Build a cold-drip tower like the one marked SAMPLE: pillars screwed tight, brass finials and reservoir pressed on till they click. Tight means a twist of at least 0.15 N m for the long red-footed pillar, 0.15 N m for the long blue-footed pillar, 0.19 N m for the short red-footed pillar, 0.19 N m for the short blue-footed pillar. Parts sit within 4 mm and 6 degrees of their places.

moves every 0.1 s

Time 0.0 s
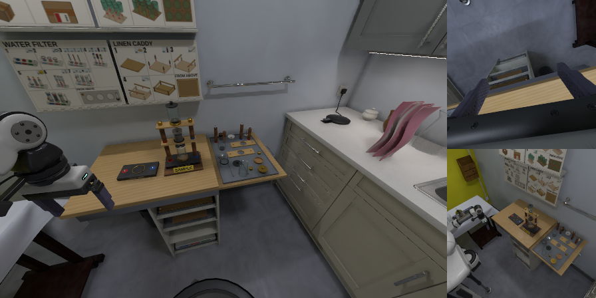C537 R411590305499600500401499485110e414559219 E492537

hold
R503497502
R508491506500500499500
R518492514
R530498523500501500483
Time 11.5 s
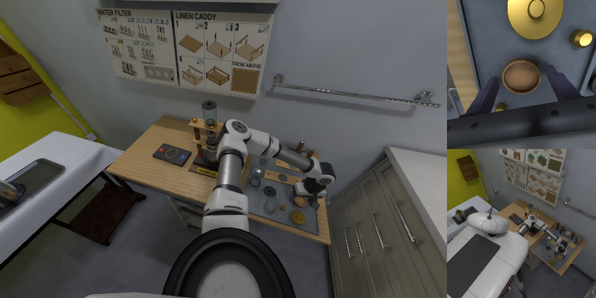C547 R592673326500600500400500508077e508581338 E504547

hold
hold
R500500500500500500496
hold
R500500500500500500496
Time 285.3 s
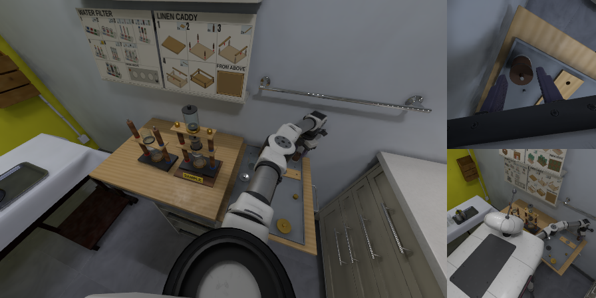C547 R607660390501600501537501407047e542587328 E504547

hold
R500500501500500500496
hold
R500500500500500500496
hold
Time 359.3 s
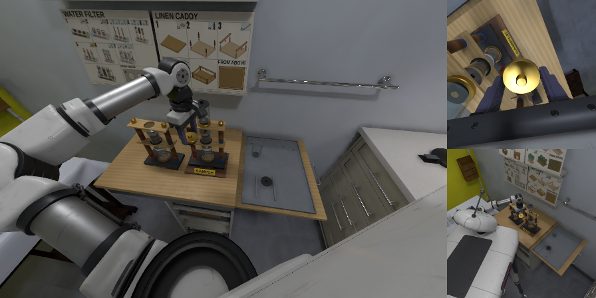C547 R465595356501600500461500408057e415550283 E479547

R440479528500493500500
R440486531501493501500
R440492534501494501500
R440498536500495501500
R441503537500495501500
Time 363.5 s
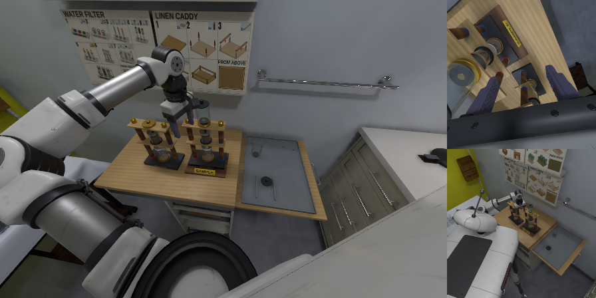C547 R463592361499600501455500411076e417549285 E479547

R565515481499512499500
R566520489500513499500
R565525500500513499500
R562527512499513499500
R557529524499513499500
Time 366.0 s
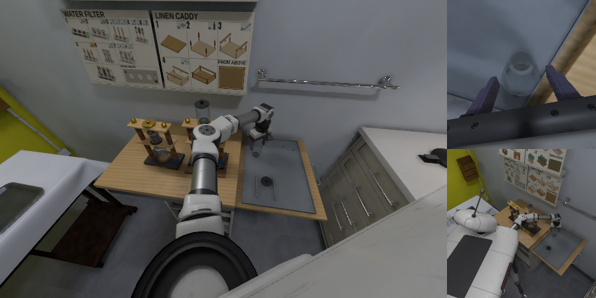C547 R550657400500600500412500453076e487584337 E479547

R500515500500500500492
R499508500
hold
R500500500
R500500500500500500492
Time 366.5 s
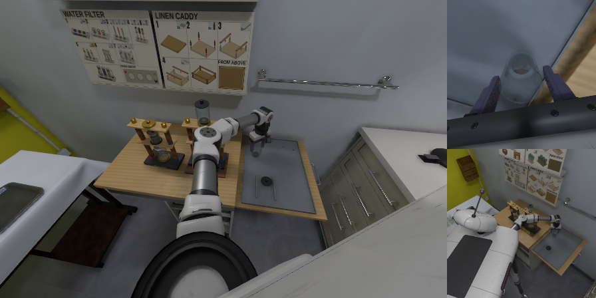C547 R550660400500600500412500453061e487586337 E479547

hold
R500500500500500500492
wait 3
R500500500500500500492
hold
hold
R500490500
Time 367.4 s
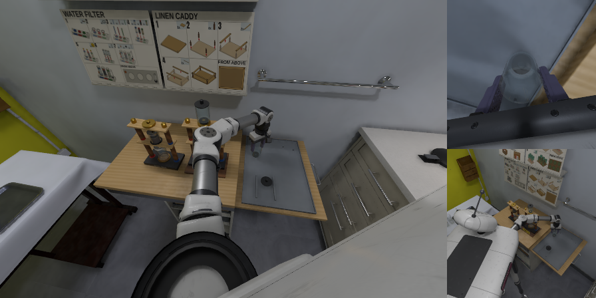C547 R550660400500600500412500453057e487586337 E479547

R499479499
R495474493
R489472486
R480466477500498500500
R473459469500495500500
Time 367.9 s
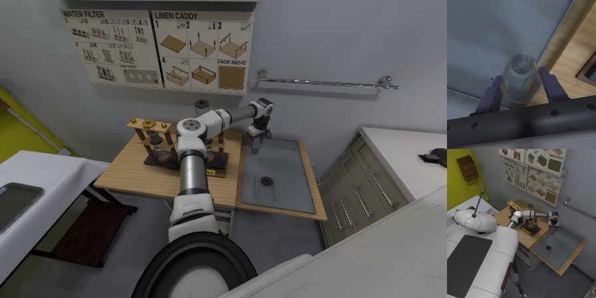C547 R543644393500600501413501451057e476577335 E479547

R468456464499493500500
R466455462499493500500
R464456463499492501500
R463457463499491500500
R460458464499490500500
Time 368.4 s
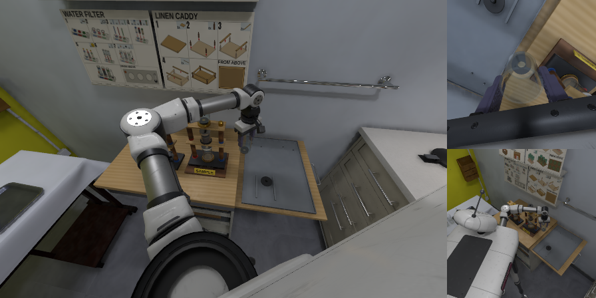C547 R524620373500600501421501439057e450562325 E479547

R457459466499489500500
R454460470498489500500
R451462474499488500500
R446465479499488500500
R442468485499488500500
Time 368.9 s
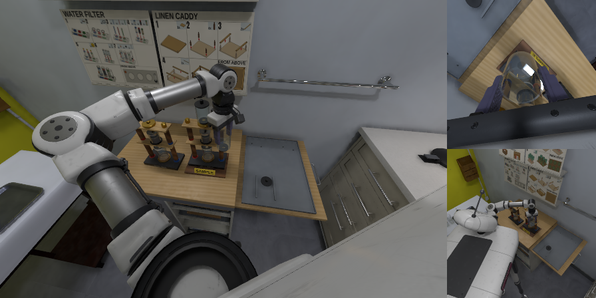C547 R497600359500600501436501423057e429551304 E479547

R440470493499488500500
R439472501500487501500
R439472508500487501500
R439472514500488500500
R440473518500489500500
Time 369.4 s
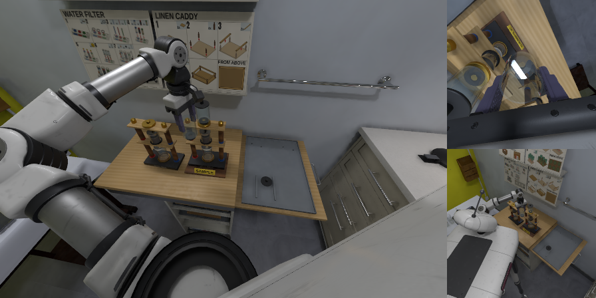C547 R464585362500600500455500411057e419547287 E479547

R441474522500489500500
R441477525500489501500
R440482528500490501500
R440489530501491501500
R440495531501492501500
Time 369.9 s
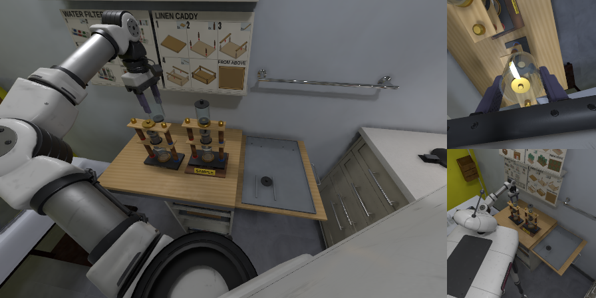C547 R432575376501600500473500404057e421545289 E479547

R443502530500493501500
R450507527500495501500
R463512520
R477513513501499501500
R489509507
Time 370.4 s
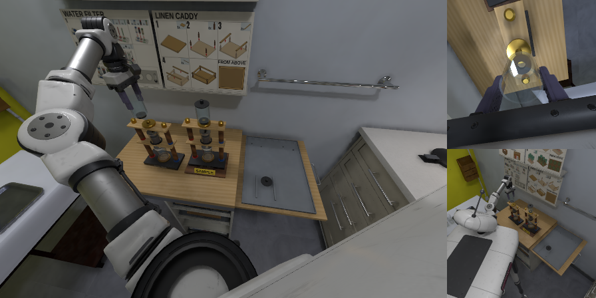C547 R412580386500600500479500402057e428548301 E479547

hold
hold
hold
R507502499
R514505498
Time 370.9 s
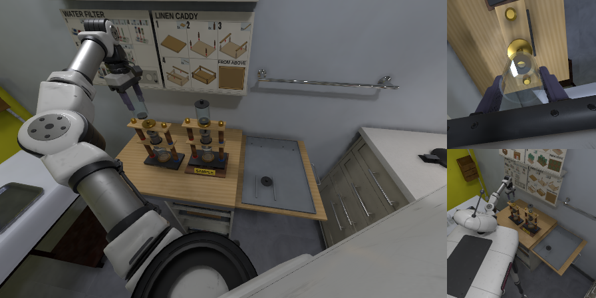C547 R413581386500600500479500402057e428549301 E479547

R513509498
R508511498500500500500
R504513499
R501512500
R500512500
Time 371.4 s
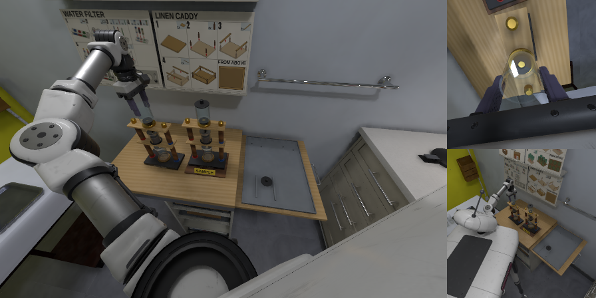C547 R417587386500600500479500402057e425551299 E479547

R500511500
R500508500
hold
hold
R500501501
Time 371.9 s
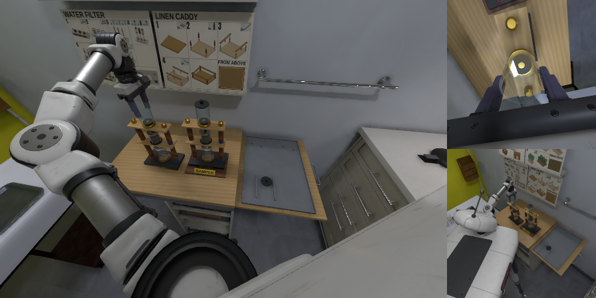C547 R417588386500600500479500402057e424552299 E479547

R500496500
R500495500
hold
hold
hold
R500502500
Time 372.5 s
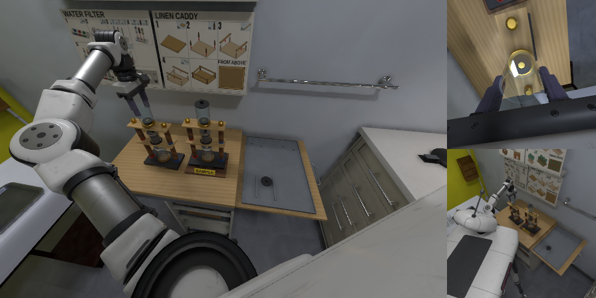C547 R417587386500600500479500402057e425551299 E479547

R500504500500500500515
R500503500
hold
hold
hold
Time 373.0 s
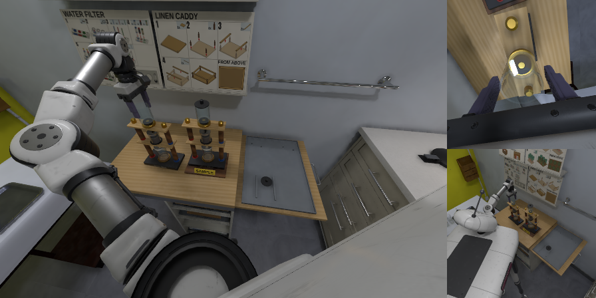C547 R417588386500600500479500402072e424552298 E479547

hold
R500499500
R500492500
R500484500
R500478500
R501477499
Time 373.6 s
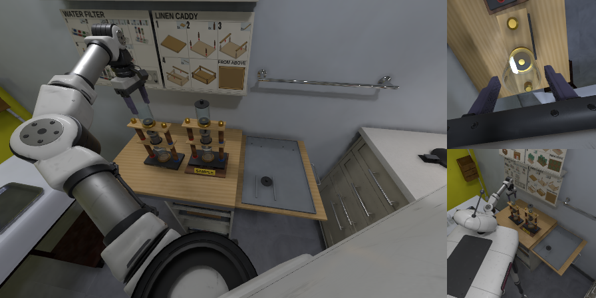C547 R417582386500600500479500402072e426549300 E479547

R508482495
R517489490500501500496
R530495482500503500500
R543498475500506500492
R551501470500509500500
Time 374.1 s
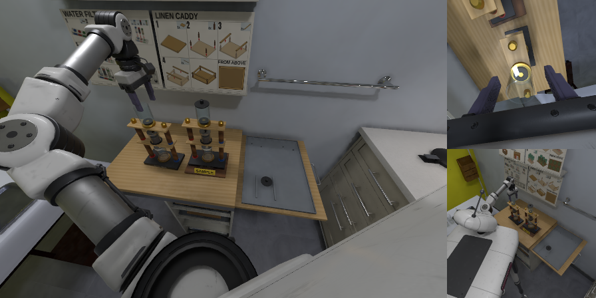C547 R429576378499600501474500403072e423545292 E479547

R556505469500512500500
R558511470499514499492
R558516472499516499500
R557522475499517499492
R556526478499519499500
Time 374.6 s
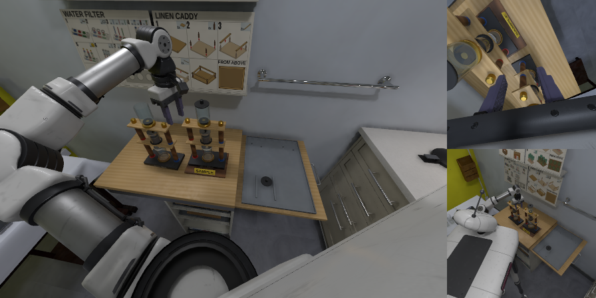C547 R457582364499600501452500412049e418547286 E479547

R555531481499520499492
R554536484500520499500
R552539487500520499492
R551540490499521499500
R550541492499521499500
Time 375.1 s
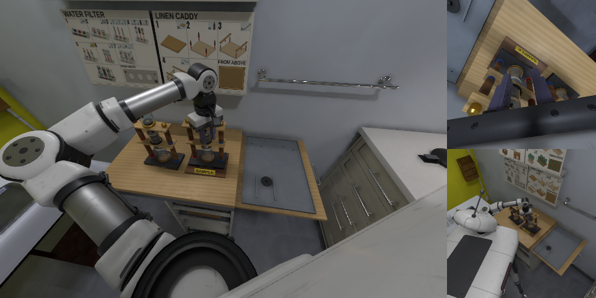C547 R488603355499600500421500439032e421555296 E479547

R550542494500521499500
R550541495500520500500
R551539497500519500500
R552538498500519499500
R553538499500519499500
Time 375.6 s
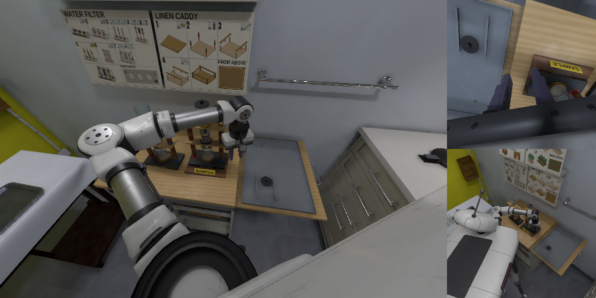C547 R516625352500600500404500472032e434566314 E479547

R553538500501517500500
R552539501501516500500
R551540502500515499500
R549540502500513499500
R544540502501510500500
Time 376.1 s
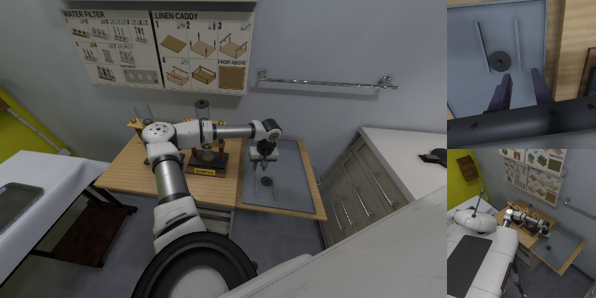C547 R544646352500600499400500502032e458577330 E479547

R538539502501507500500
R525532502
R513524501
R505512501500500499500
hold
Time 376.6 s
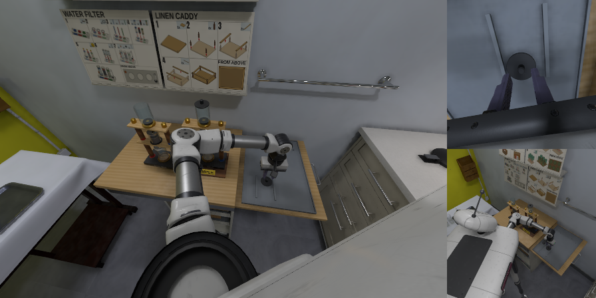C547 R557662353500600500400500509032e470585334 E479547

hold
hold
R500500500
hold
R500506500
R500516501
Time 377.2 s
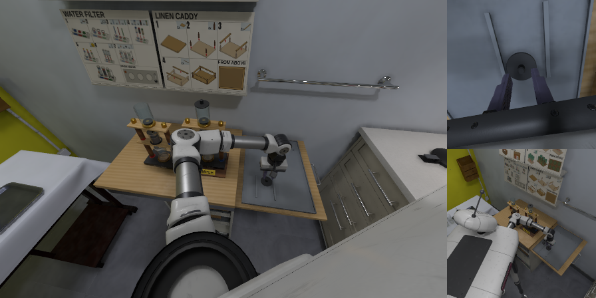C547 R557663353500600500400500509032e470586334 E479547

R500522502
R500522501
R500515500
R500507499
R500502500500500500496
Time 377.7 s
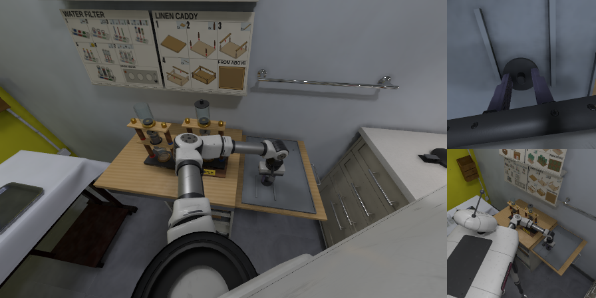C547 R557671353500600500400500509032e471590334 E479547

hold
hold
hold
hold
R500499500500500500496
hold
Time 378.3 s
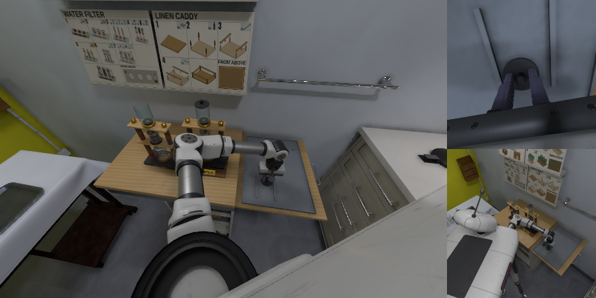C547 R557671353500600500400500509024e471590334 E479547

R500500500500500500496
hold
R500500500500500500496
hold
R500500500500500500496
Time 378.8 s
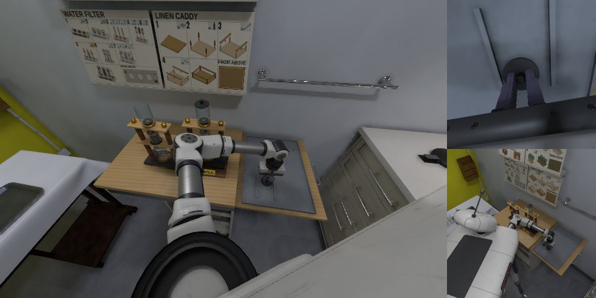C547 R557671353500600500400500509016e471590334 E479547

hold
R500500500500500500496
hold
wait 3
R500490500
R499479500
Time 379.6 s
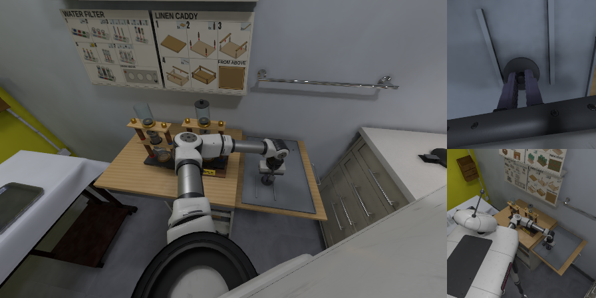C547 R557668353500600500400500509013e471589334 E479547

R493472500
R484468501500499500500
R473461501500495500500
R464454501500492500500e464477488
R458451501500489500500e461476483
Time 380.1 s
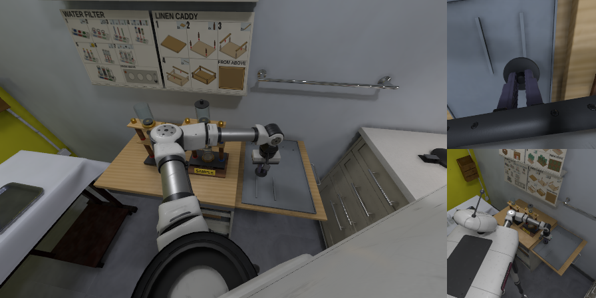C547 R544648354501600501400501500013e459579330 E479547

R455451502499487500500e460474479
R453453503499485501500e461474476
R451455503499484501500e462477473
R449456504500482500500
R448457504500481500500
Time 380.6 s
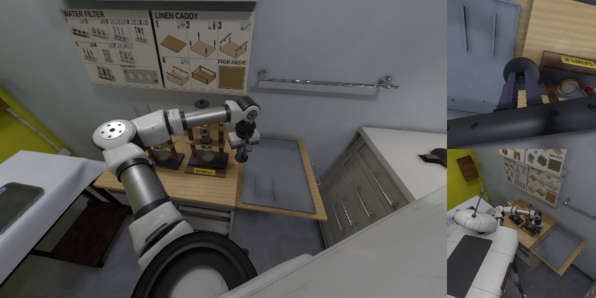C547 R517622355501600501405501470013e438565317 E479547

R448458505499481501500
R448458506499480500500
R449457507500479500500
R450456507500479501500
R451456509499480501500
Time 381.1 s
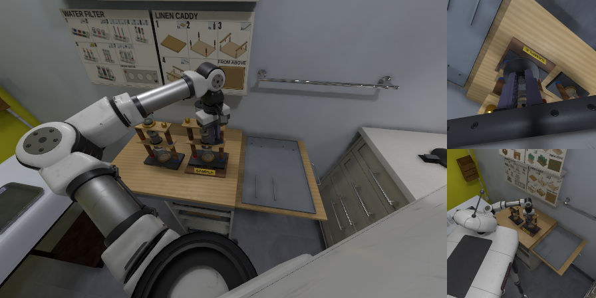C547 R489598359500600500423500437013e424554299 E479547

R450457512500480500500
R448461515500480500500
R446466517500480500500
R443472520500481501500
R441478522500482501500
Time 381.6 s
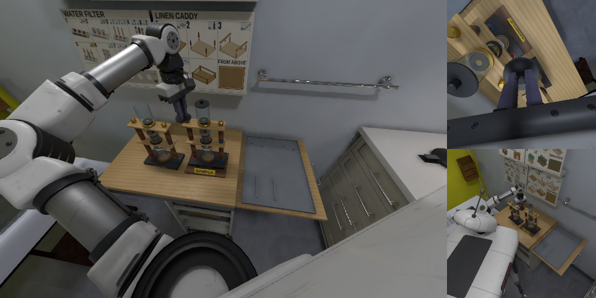C547 R460579368501600500451500413013e421545290 E479547

R440482523500483501500
R439485524501484501500
R439487524501486501500
R439490524500487501500
R442494524500490501500
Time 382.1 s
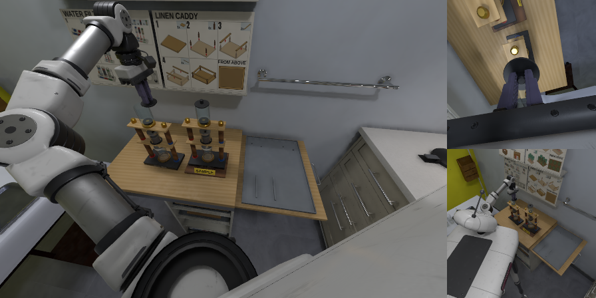C547 R427572380501600500477500403013e425543294 E479547

R449497522501493501500
R462501516
R476505510
R488505505500500502500
hold
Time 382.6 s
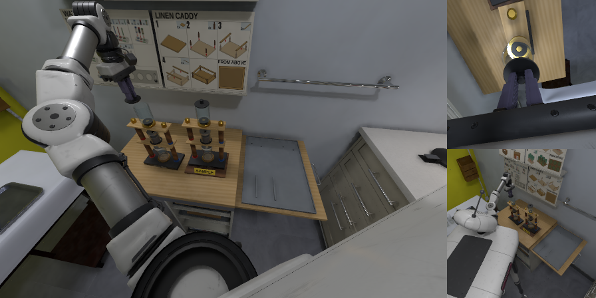C547 R412572386500600500482500402013e431545303 E479547

hold
R501500501
hold
R502501501
R507502499
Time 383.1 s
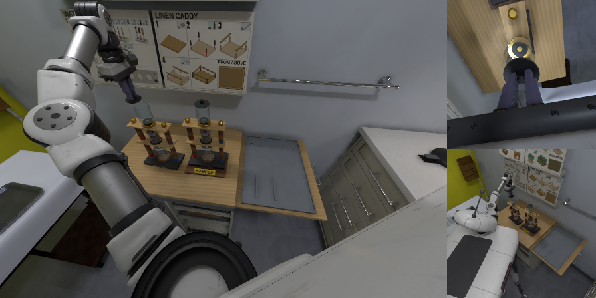C547 R412573386500600500482500402013e432545304 E479547

R512504498
R512508498
R508511499
R504512500
R501512500
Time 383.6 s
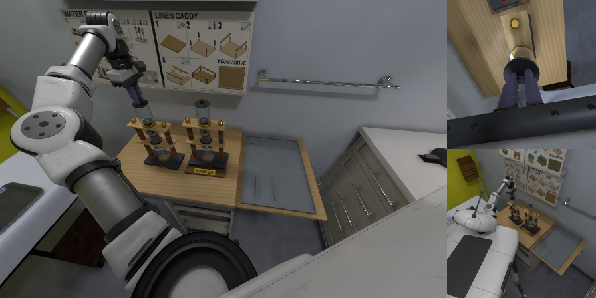C547 R417577386500600500481500402013e428546300 E479547

hold
R500502500
R500501500
hold
R500501500500500500515
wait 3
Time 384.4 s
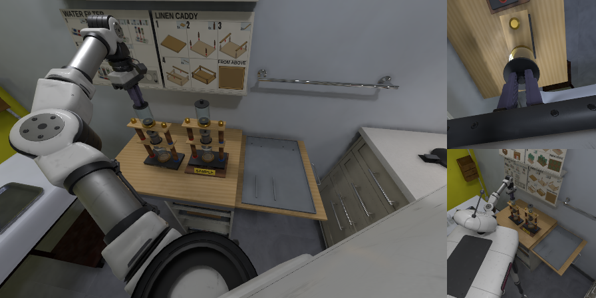C547 R417579386500600500481500402017e427547300 E479547

hold
hold
R500498500
R500487500
R500475499
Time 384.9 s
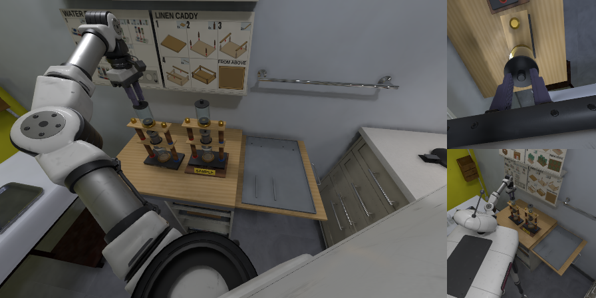C547 R417575386500600500481500402028e428546300 E479547

R497472490
R493476478500500500511
R484485462500499500500
R477493450500499500522
R473501445500498499500
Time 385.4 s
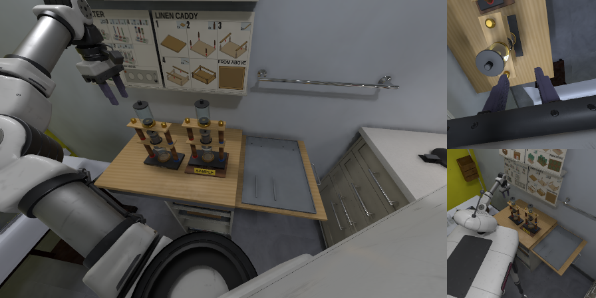C547 R410566371499600501482500402042e422541287 E479547

R475506447
R481507459499499499500
R487505473
R493503486
hold
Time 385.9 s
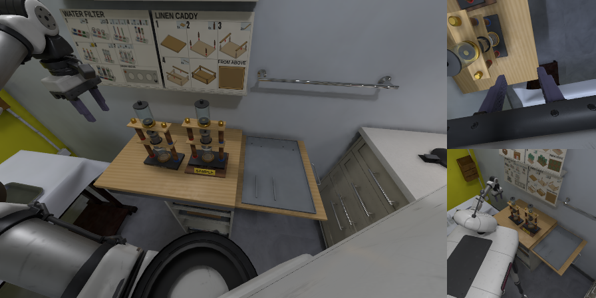C547 R401569352500600500484500401050e413543268 E479547

hold
hold
hold
hold
hold
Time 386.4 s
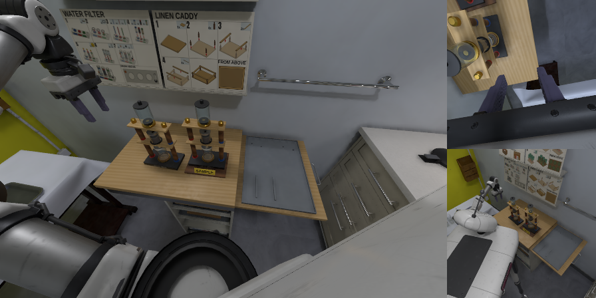C547 R401569352500600500484500401050e413543268 E479547

hold
hold
hold
hold
hold
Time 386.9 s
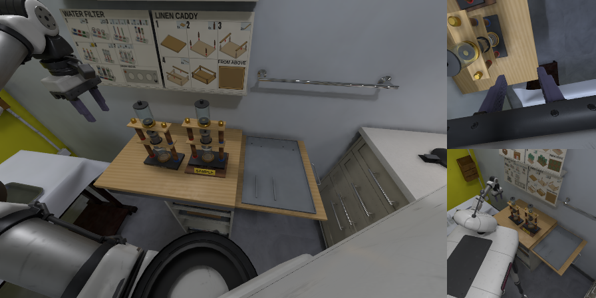C547 R401569352500600500484500401050e413543268 E479547

done
